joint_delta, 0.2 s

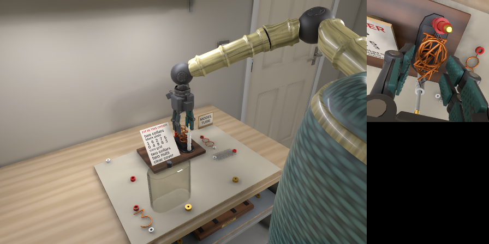R joints 110 14 63 93 -70 -68 58, 738 100 130, -1 0 -100, 21 -98 0, 50. Torso joints 677. Base. Camera -105 398 648, 82 -29 -49, -34 -94 -2

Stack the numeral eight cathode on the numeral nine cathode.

R509501503500509494497507 B500500500
